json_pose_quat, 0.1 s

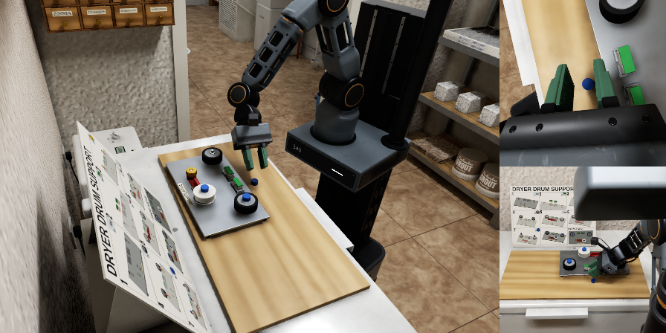R 469 50 80, 29 66 -69, 92 -40 0, 28. Camera 1056 629 657, -57 -58 -58, -74 67 6
{"arm": {"position": [0.469, 0.050, 0.080], "rotation": [0.215, -0.769, -0.503, -0.330], "gripper": 0.028}}

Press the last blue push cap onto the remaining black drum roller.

{"arm": {"position": [0.470, 0.050, 0.076]}}
